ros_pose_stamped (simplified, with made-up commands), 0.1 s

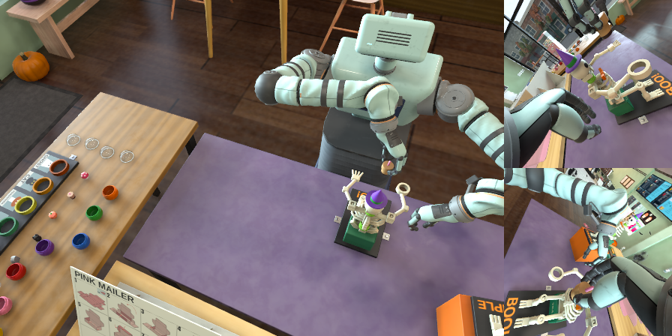R 442 95 301, 2 -1 -100, 65 76 1, 22, tips 14 23 105, 19 57 106, 2 58 107. L 546 219 221, 1 0 -100, -34 94 -1, 12, tips 13 -27 104, 18 -51 105, 3 -52 106. Base. Camera 1066 21 1098, -49 -28 -82, -40 91 -7
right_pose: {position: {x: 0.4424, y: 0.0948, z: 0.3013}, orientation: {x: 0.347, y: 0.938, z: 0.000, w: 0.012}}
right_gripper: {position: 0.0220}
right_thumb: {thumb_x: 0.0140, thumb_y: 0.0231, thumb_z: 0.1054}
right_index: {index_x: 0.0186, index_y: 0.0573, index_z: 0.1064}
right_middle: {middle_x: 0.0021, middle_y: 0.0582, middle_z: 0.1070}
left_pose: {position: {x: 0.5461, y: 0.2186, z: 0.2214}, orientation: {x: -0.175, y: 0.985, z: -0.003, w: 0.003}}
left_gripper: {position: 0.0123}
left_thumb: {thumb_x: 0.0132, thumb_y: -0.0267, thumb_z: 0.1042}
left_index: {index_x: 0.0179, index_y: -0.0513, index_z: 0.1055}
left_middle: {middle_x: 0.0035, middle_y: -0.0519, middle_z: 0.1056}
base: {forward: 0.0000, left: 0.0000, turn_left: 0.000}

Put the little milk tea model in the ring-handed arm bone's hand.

right_pose: {position: {x: 0.4376, y: 0.1386, z: 0.2916}, orientation: {x: 0.294, y: 0.956, z: 0.005, w: 0.014}}
right_gripper: {position: 0.0074}
right_thumb: {thumb_x: 0.0140, thumb_y: 0.0366, thumb_z: 0.1022}
right_index: {index_x: 0.0187, index_y: 0.0517, index_z: 0.1050}
right_middle: {middle_x: 0.0026, middle_y: 0.0524, middle_z: 0.1053}
left_gripper: {position: 0.0127}
left_thumb: {thumb_x: 0.0131, thumb_y: -0.0267, thumb_z: 0.1042}
left_middle: {middle_x: 0.0035, middle_y: -0.0520, middle_z: 0.1049}
base: {forward: 0.0000, left: 0.0001, turn_left: 0.000}
